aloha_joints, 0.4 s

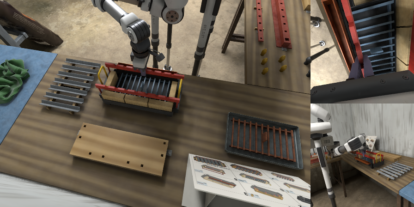R joints 73 106 -75 134 -68 89 -38, 564 -9 108, 0 0 -100, 98 20 0, 9. Torso joints 514. Base. Camera 1013 267 770, -42 -22 -88, -41 91 -3
[1.269, 1.854, -1.304, 2.345, -1.185, 1.557, -0.657, 0.08, 0.514, 0.000, 0.000, 0.000]

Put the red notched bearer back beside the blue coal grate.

[1.268, 1.853, -1.309, 2.345, -1.189, 1.555, -0.657, 0.30, 0.514, 0.000, 0.000, 0.000]
